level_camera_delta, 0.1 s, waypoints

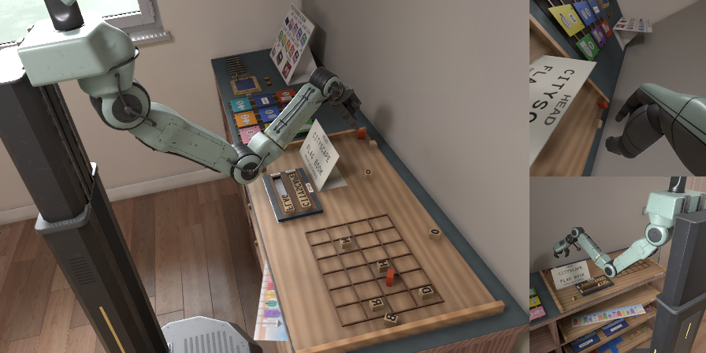R 213 798 1374, 51 86 -4, 6 1 100, 21, tips 20 28 149, 20 84 150, 8 53 89, -13 48 79. Base. Camera 1802, -7 58 81, 99 12 0

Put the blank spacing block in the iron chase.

R532521526502481491501t500500500i500500500m500500500r500500499 B500500500
